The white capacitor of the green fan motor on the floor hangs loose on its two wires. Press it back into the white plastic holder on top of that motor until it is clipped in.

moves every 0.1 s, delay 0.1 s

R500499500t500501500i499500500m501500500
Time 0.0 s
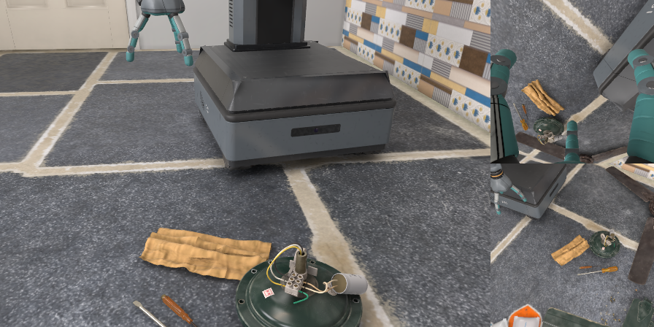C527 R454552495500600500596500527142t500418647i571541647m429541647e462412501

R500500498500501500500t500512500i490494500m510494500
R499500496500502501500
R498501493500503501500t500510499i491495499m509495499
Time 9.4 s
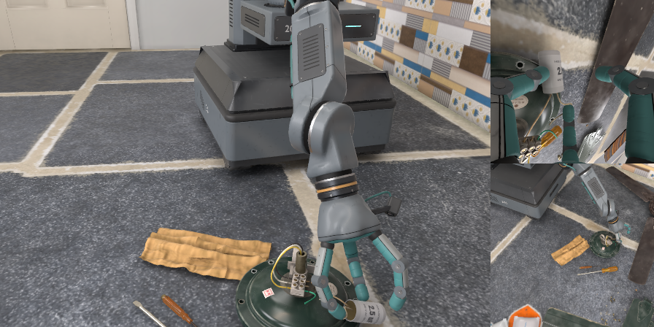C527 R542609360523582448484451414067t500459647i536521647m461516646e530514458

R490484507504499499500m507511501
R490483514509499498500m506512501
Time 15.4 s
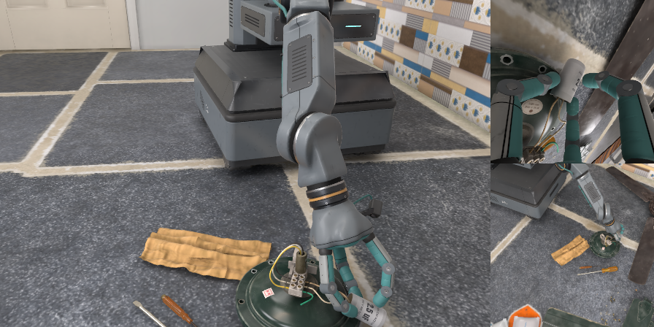C527 R543614365531584454506451413031t500474646i518511644m480513645e527517459

R499499500498489507500e501510504
R499499499498490507500t500497501m494500502
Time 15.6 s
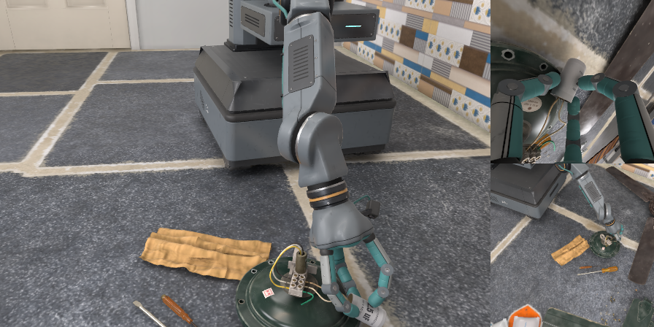C527 R543614365530584455513450414032t500473646i518510645m479514646e528518459

R499499500499493505500
Rt500501500m499500500
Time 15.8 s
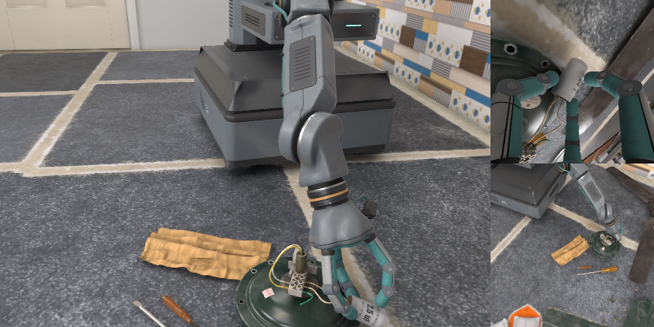C527 R543614365529585456519450416039t500472647i523513647m476514647e528520460

R500499500500498502500t500501500m501500500
hold
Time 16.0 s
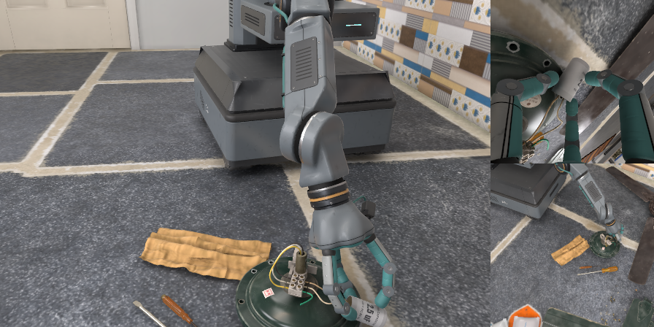C527 R543615365529585457522450416040t500472647i524514647m475514647e528521460

hold
Rt500504500i497498500m504498500
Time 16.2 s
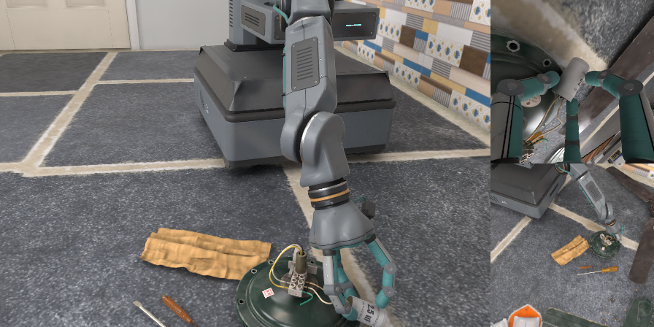C527 R543615365529586457522450416039t500472647i524514647m476514647e528521460

Rt500506498i492496497m508496497
Rt500503500i497499500m503498500
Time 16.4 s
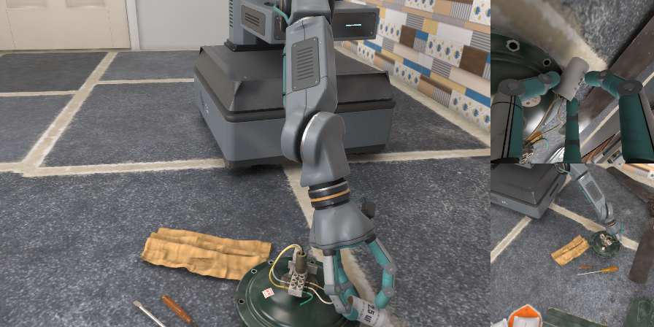C527 R543615365528586457523450416036t500474647i522513647m477513647e528521460

Rt500505498i495497498m506496497
Rt500509496i491495496m511492495
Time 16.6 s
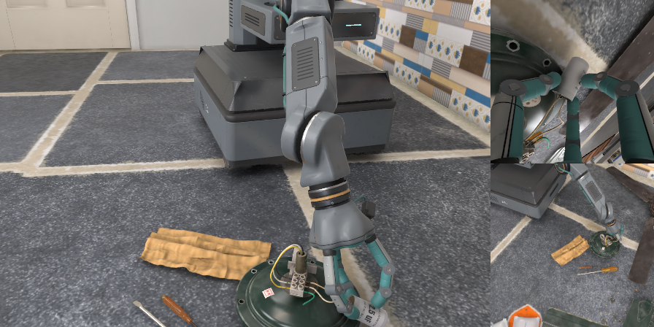C527 R543615365528586457523450416032t500475647i519511646m479514647e528521460

Rt500510496i490494495m512491494
Rt500511496i492495496m511490494
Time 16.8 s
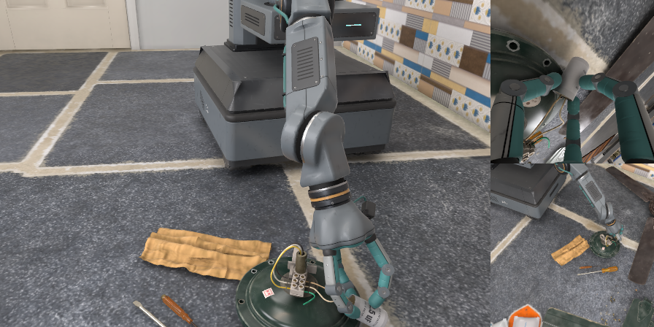C527 R543615365528586457523450416027t500476646i515509644m481514646e528521460

R498498501t500515494i489493494m516486491
R497497501500500501500t500516493i488493493m517485490
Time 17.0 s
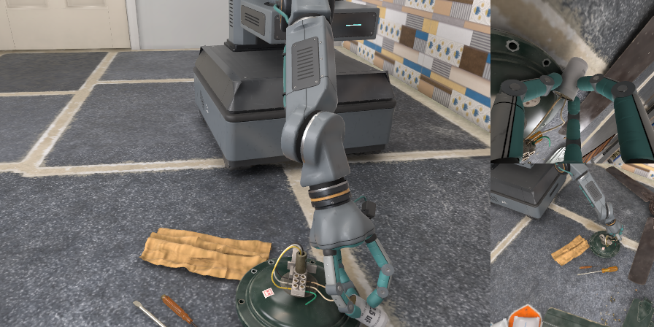C527 R543614365529585457522450416025t500477646i513508643m481514646e528521460

R496495501m517484490
R497495501501500502500t500518491i487492492m520482487
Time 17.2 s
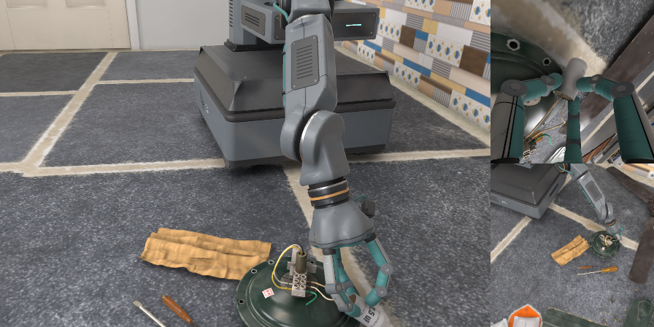C527 R542614365528586457523450416024t500477646i512507642m481514646e528520460

R498494502501500502500t500520490i486491491m522480485
R498494501501500503500t500521489i485491491m523479484
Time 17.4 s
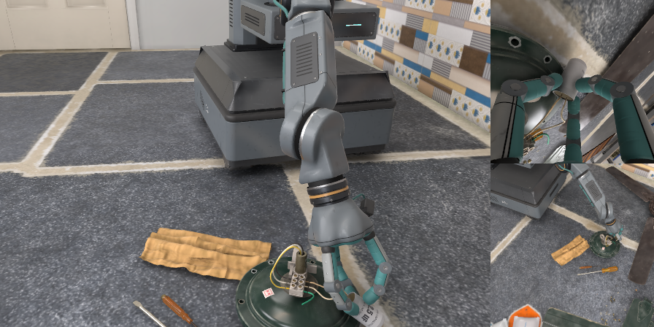C527 R542613365528586457523451416023t500477646i511507642m481513645e528518459

R499494501501500502500
Rt500516492i493496496m516482489
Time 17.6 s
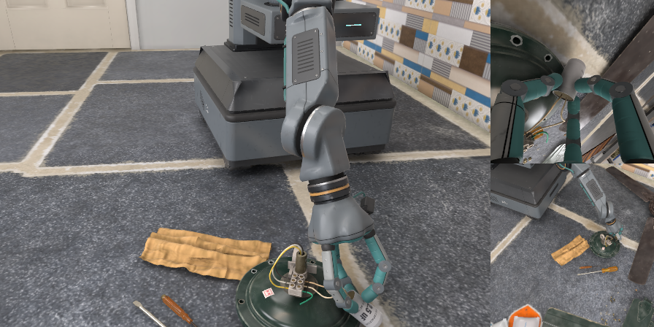C527 R541612365526587457524451416022t500477646i510506641m481513645e528516458

Rt500515493i495497498m515483490
hold
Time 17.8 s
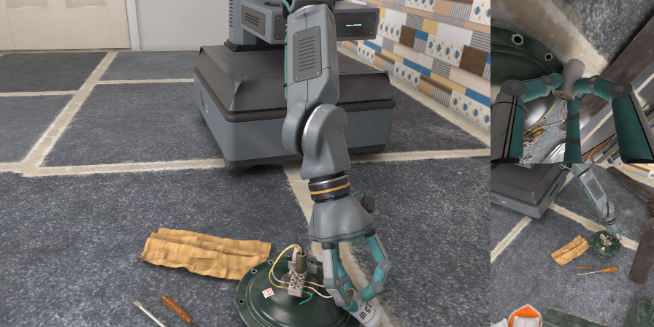C527 R541612366526587458524452416022t500477646i510506641m481513645e528515458

R500499500i495498498m515482490
hold
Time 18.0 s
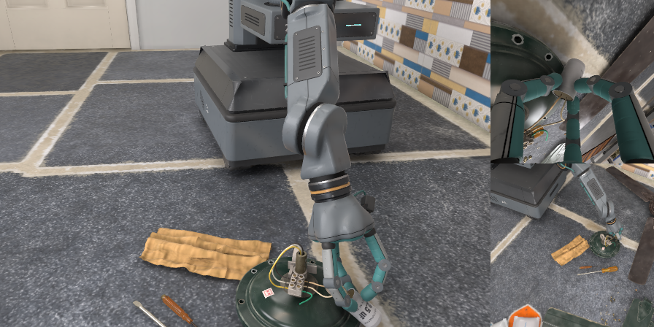C527 R541612366526587458524452416022t500477646i510506642m481513646e528515458

hold
hold
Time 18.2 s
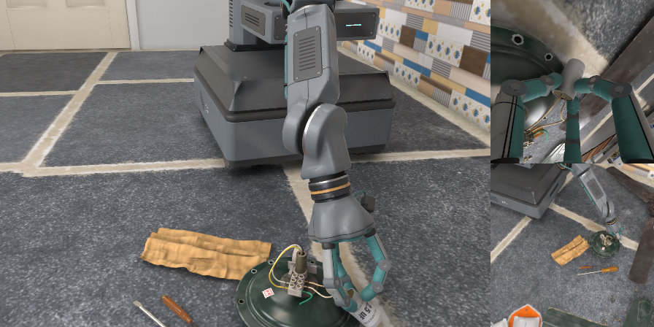C527 R541612366526587458524452416023t500477646i510506642m480512646e528515458

R501497502501497501500i496498498m515481489
R501495504501493503500
R502491506502488506500
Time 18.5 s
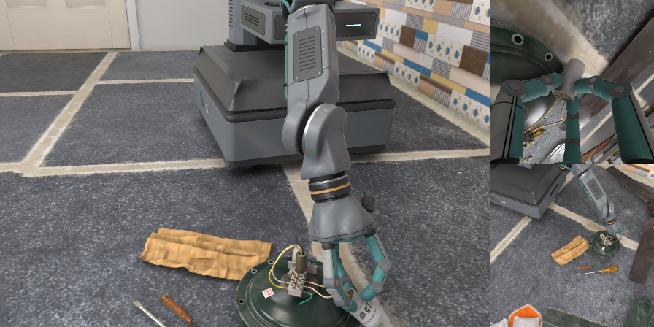C527 R542612366526587459525452416023t500477646i510506641m480512646e528515458

R503488509503483509500t500517492i498499499m515481489
R502486512504478513500
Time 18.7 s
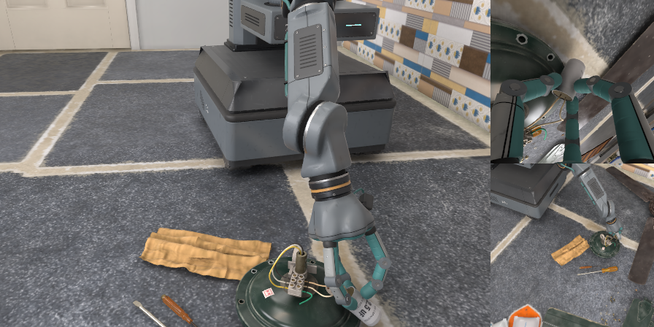C527 R542611367526588460530453417023t500476646i509506641m480512646e528514458

R500485516505474516500
R497484517505471518500
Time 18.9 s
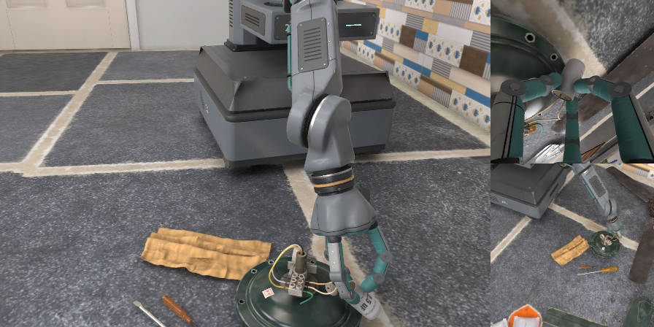C527 R542610368525590465541457419023t500476646i509506641m480511646e529511457

R495485518506470518500t500519491m517480487
R493486517507469518500t500521490i495497498m519478485
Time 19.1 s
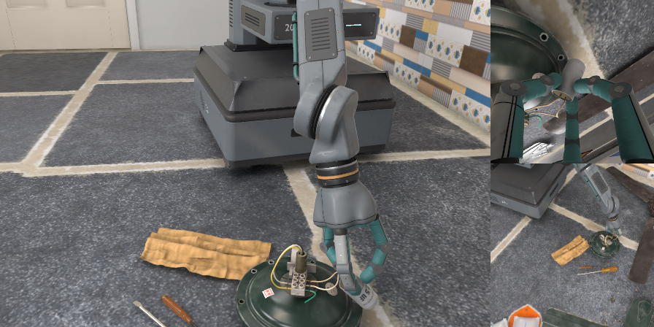C527 R542608371521593470556463426023t500476646i509506641m480511646e530507456

R491486516507468518500t499523488i493496496m522477483
R490488516507468518500t499524487i492495495m523476481
